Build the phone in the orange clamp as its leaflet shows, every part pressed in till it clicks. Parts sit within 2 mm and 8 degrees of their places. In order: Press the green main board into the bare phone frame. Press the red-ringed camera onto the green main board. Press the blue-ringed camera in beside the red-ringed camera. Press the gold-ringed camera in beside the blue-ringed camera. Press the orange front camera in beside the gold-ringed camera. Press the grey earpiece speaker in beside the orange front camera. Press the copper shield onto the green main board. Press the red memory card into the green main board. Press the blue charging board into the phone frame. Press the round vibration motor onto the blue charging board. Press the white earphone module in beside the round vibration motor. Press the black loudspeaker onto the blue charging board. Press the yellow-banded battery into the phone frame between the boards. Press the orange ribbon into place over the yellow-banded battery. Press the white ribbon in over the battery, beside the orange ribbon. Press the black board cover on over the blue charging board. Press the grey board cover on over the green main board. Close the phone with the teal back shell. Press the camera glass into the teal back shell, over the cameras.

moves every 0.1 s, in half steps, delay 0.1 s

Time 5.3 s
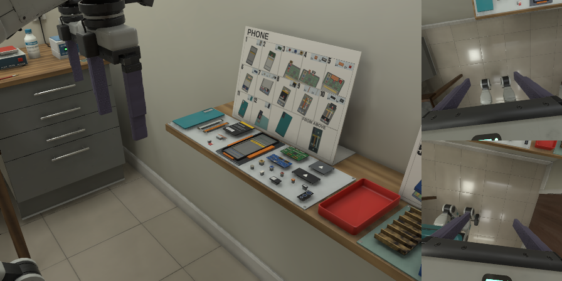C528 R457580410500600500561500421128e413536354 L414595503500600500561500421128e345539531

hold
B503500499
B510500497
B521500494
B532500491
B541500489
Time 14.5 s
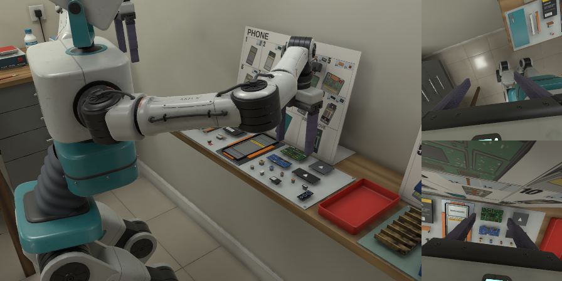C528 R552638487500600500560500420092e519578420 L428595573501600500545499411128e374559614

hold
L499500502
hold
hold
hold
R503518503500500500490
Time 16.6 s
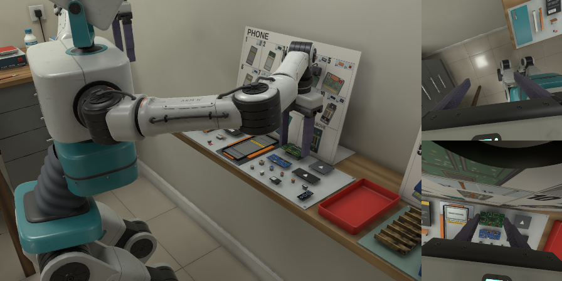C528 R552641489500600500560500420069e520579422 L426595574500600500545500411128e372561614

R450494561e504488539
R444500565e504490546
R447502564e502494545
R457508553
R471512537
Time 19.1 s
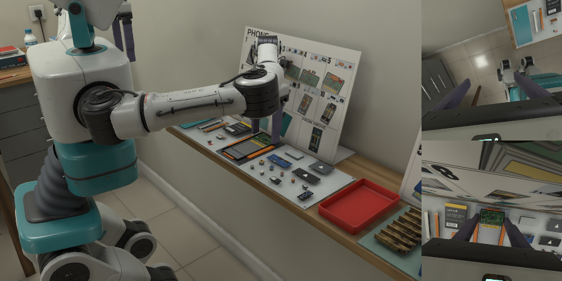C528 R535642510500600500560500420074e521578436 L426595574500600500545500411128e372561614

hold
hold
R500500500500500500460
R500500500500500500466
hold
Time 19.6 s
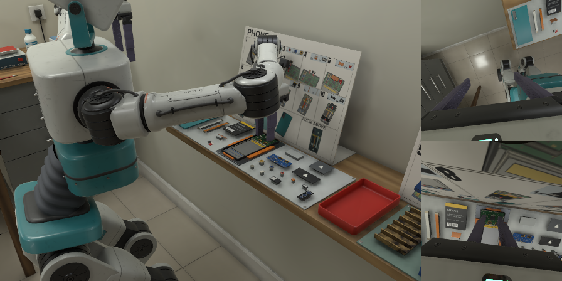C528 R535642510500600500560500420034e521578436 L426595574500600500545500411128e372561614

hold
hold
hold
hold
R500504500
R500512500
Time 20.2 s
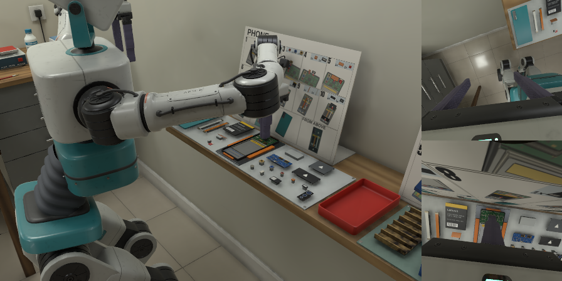C528 R535642510500600500560500420000e521578436 L426595574500600500545500411128e372561614

R501516498
R501516498
R500518500
R500522500
R501524498
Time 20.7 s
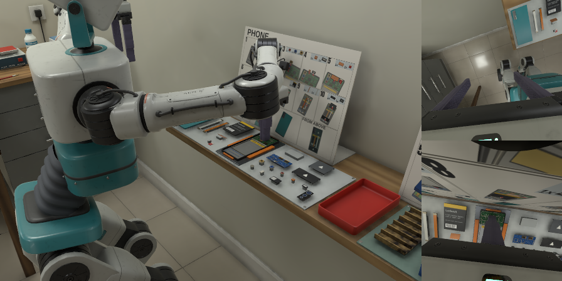C528 R535644510500600500560500420000e521579436 L425595574500600500545500411128e372561614

hold
R501522498
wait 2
R501500498
R501482496499500502524
R502470482
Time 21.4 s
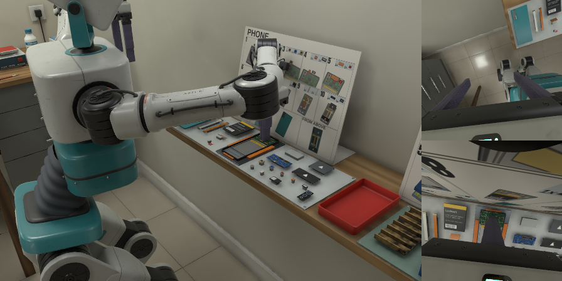C528 R535644510500600500560500420000e521579436 L426595574500600500545500411128e372561614

R504470463
R507484441
R509494423
R509498412
R509500412e483498420
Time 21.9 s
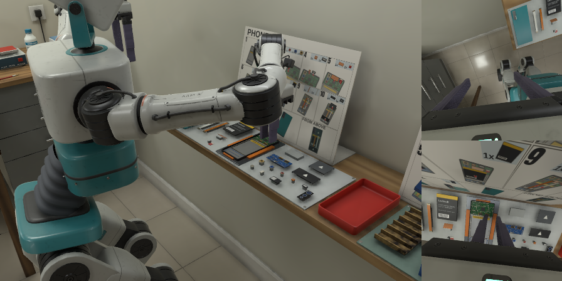C528 R536639498500600500560500420024e520578424 L426595574500600500545500411128e372561614

R511500413
R511500413
R511500413
R509500417
R508502433
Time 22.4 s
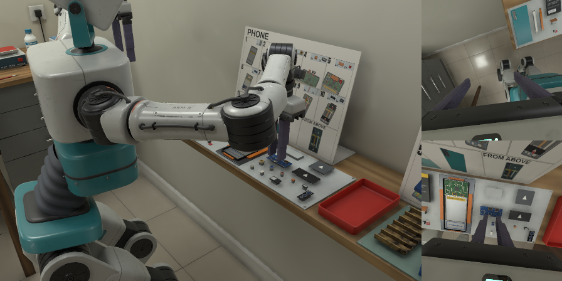C528 R539639474500600501560501420024e513579403 L426595574500600500545500411128e372561614

R505504455
R503510478
R504514495
hold
R501504503
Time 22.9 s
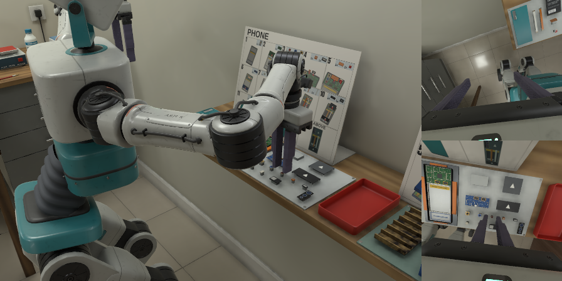C528 R540640463500600500560500420024e509581395 L426595574500600500545500411128e372561614

hold
hold
R500506500500500500496
R500512500
R500514500
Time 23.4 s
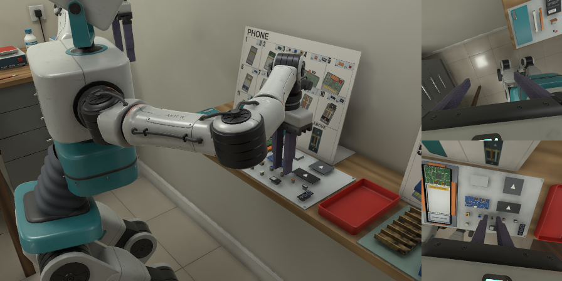C528 R540642463499600500560500420024e510581395 L426595574500600500545500411128e372561614

R500512500
R500508500
hold
hold
R500500500500500500488
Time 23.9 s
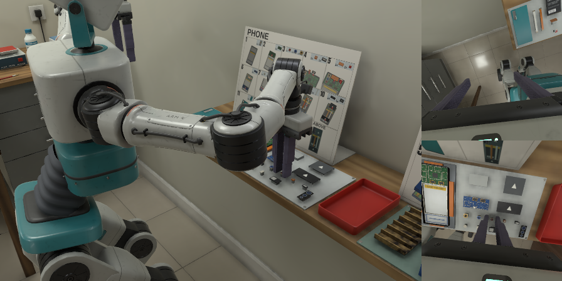C528 R541644463499600500560500420020e510582395 L426595574500600500545500411128e372561614

hold
hold
hold
R500490500
R499482504
R495476520
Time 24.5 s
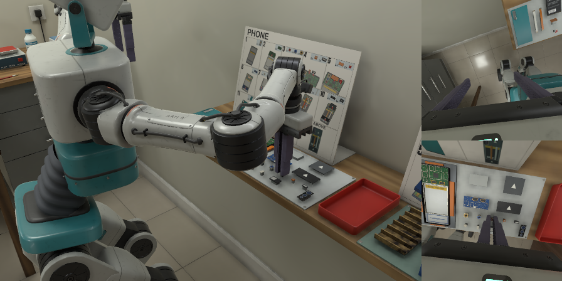C528 R540643463499600500560500420007e510582395 L426595574500600500545500411128e372561614

R492476537
R485484563e523482546
R481494582
R478500590
R477500592
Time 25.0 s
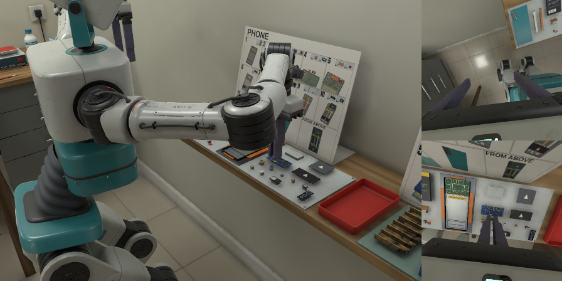C528 R537639479499600500560500420007e515578405 L426595574500600500545500411128e372561614

R477500592
R475502591
R475502591e511490580
R479502588
R483506570
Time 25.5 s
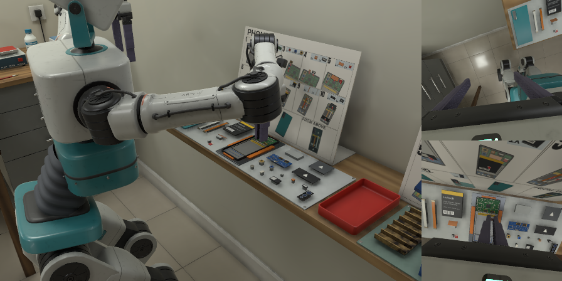C528 R531639501499600499560500420007e520577428 L426595574500600500545500411128e372561614

R488514549
R495516526
R499516508
R500512500
R501508498
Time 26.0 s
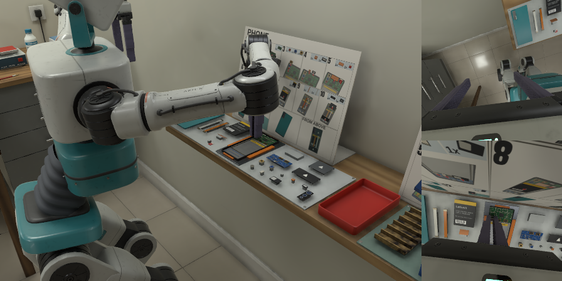C528 R529642513499600500560500420007e521577438 L426595574500600500545500411128e372561614

hold
hold
R500500500
hold
R500500500500502500504
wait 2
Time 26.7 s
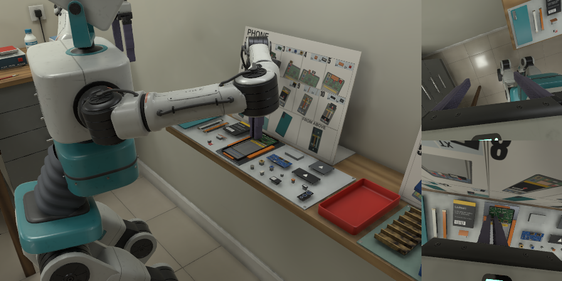C528 R529643513499600500560500420007e521578438 L426595574500600500545500411128e372561614

hold
hold
R500496500
R501494498
R507496492
R511500485
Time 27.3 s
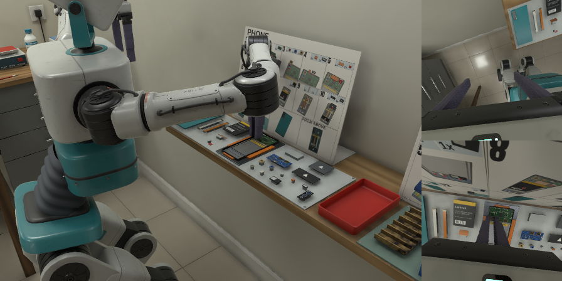C528 R529642513499600500560500420011e521578438 L426595574500600500545500411128e372561614

R510506489
R503510497
R500514500
R500514500
R500516500
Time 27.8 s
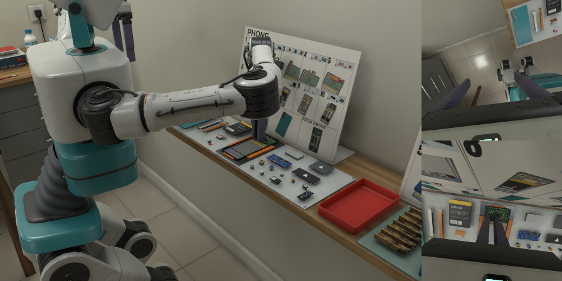C528 R531643511500600500560500420011e521578436 L426595574500600500545500411128e372561614

hold
hold
R500498500
R499484497500500500515
R501474484
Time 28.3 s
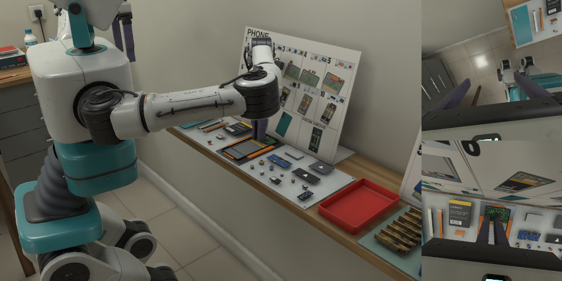C528 R531643510499600500560501420011e521579436 L426595574500600500545500411128e372561614

R503474461
R507486435
R509494417
R510498408e485498415
R509500406
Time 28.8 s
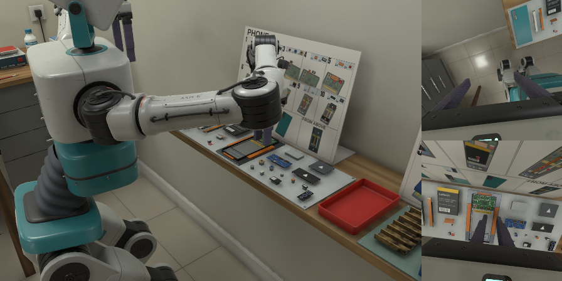C528 R532639495500600501560501420026e520577423 L426595574500600500545500411128e372561614

R509502406
R509500410
R507502429
R506504451
R506510477
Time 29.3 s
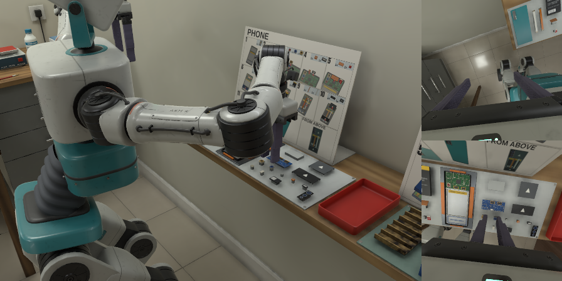C528 R534639472500600501560501420026e513579401 L426595574500600500545500411128e372561614

R504514493
R502510501498500499500
hold
hold
hold
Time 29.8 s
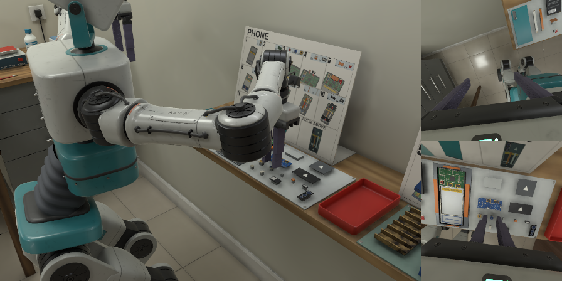C528 R535641471500600500560500420026e512580399 L426595574500600500545500411128e372561614

R502506501500500500496
R502512501
R500514500
R500512500
R500508500
hold
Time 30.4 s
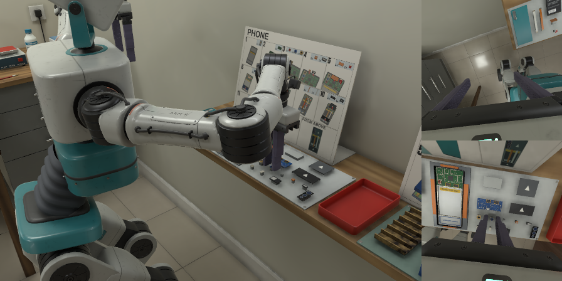C528 R535644471500600500560500420022e512581399 L426595574500600500545500411128e372561614

hold
R500500500500500500486
hold
hold
hold
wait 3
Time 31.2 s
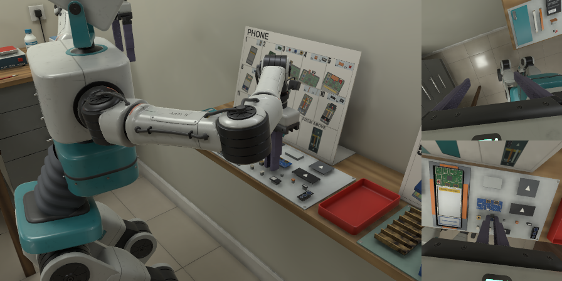C528 R535644471500600500560500420010e512582399 L426595574500600500545500411128e372561614

hold
R500490500
R499482504
R497476520
R496476543
R493484570e525478563
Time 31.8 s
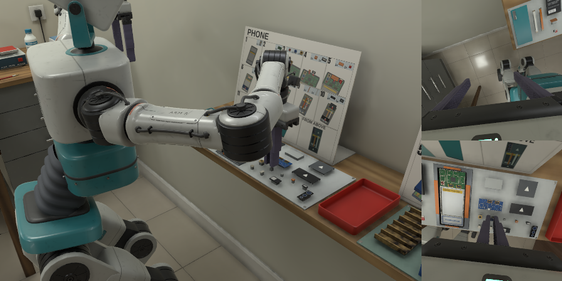C528 R535641472500600500560500420010e513580401 L426595574500600500545500411128e372561614

R493494590
R491500601
R491502602
R491500602
R490502598
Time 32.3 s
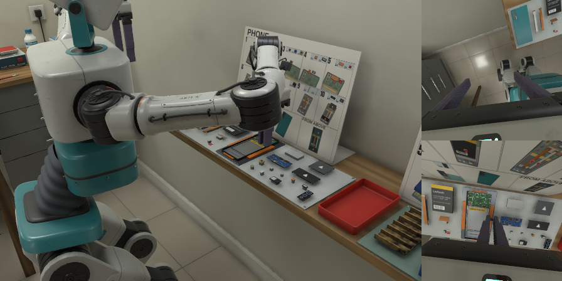C528 R533639496500600500560500420010e520577423 L426595574500600500545500411128e372561614

R492508580
R495514553
R497516527
R501516509
R502512501
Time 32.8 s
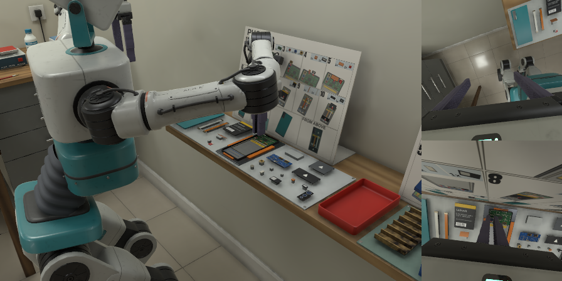C528 R531641515500600500560500420010e521577440 L426595574500600500545500411128e372561614

R501508498
hold
hold
R500500500
hold
R500500500500500500504
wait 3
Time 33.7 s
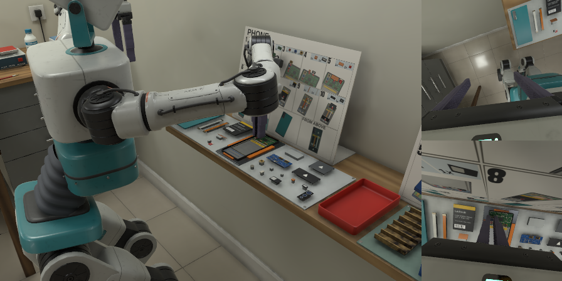C528 R531643515500600500560500420010e521578440 L426595574500600500545500411128e372561614

hold
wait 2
R500496500
R501494498
R507496492
R514500484
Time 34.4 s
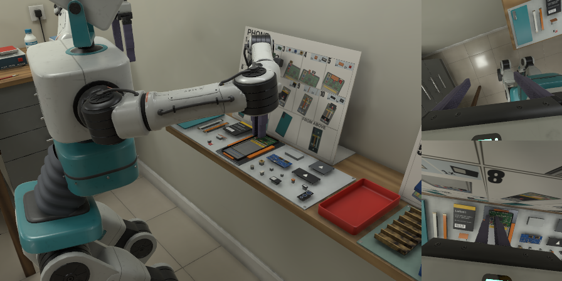C528 R531642514500600500560500420014e521578440 L426595574500600500545500411128e372561614

R511506487
R504510495
R500512500
R500514500
R500516500
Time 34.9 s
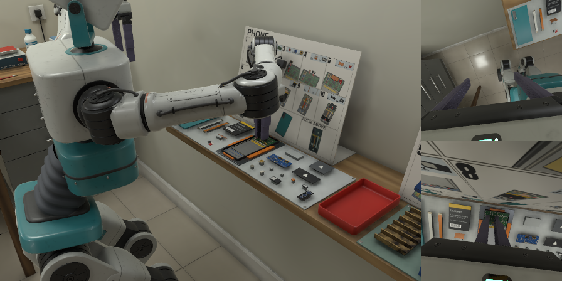C528 R533643512500600500560500420013e521579438 L426595574500600500545500411128e372561614

hold
hold
R500500500
R499486497497500501516
R497474484
R496472469e497482465
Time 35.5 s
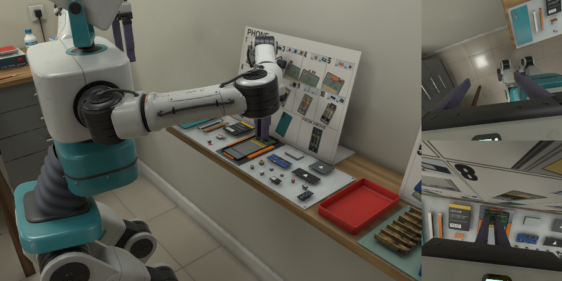C528 R533642512500600500560500420014e521578438 L426595574500600500545500411128e372561614

R495484446e497490442
R493496428500500500500e495498429
R491500421e491504421
R489500420e486504422
R489500420e483504427
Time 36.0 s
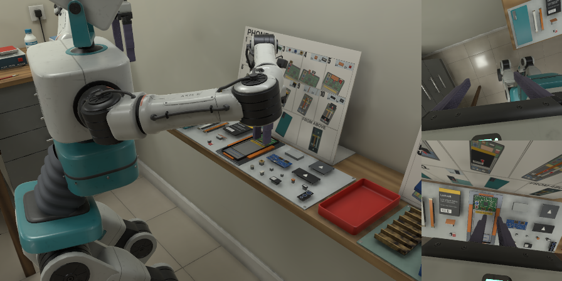C528 R531639497500600500560500420029e519577422 L426595574500600500545500411128e372561614

R490502423
R493502439
R495504458
R498510480
R503514497
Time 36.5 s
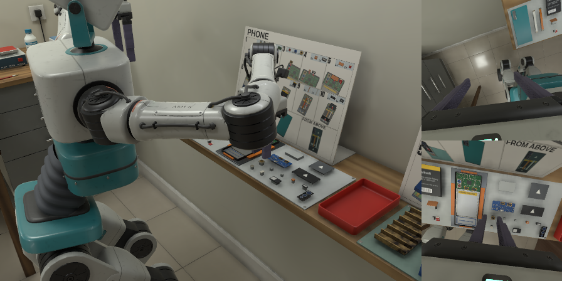C528 R529639479500600500560500420029e514578405 L426595574500600500545500411128e372561614

hold
hold
R500500500
hold
R500502500500500500495
R500506500
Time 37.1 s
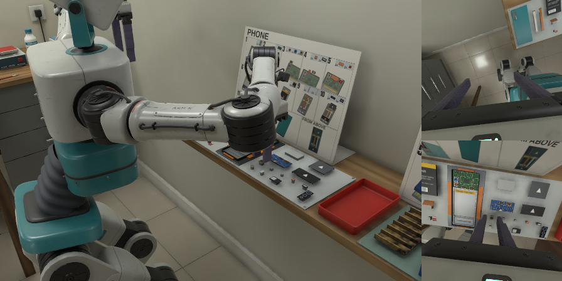C528 R529641478500600500560500420029e514579405 L426595574500600500545500411128e372561614

R500510500
R500514500
R500514500
hold
hold
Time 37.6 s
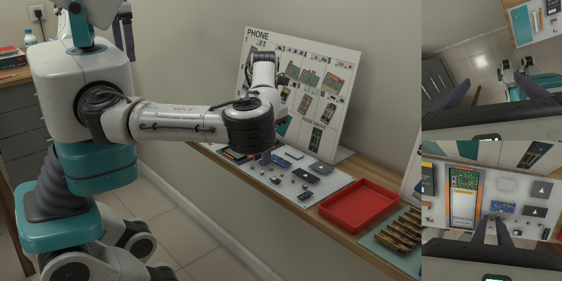C528 R529644478500600500560500420024e515580405 L426595574500600500545500411128e372561614

R500500500500500500486
hold
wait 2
R500492500
R501482503
R502476518
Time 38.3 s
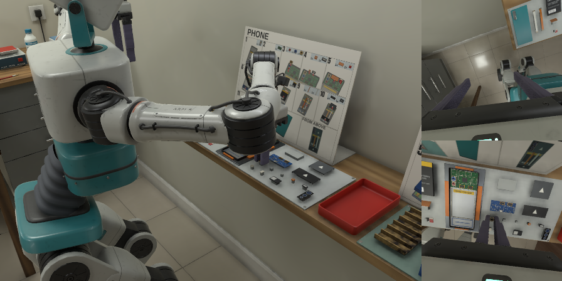C528 R529643478500600500560500420012e515580405 L426595574500600500545500411128e372561614

R504476537
R509484562
R510494582
R510500588e518488584
R510500590
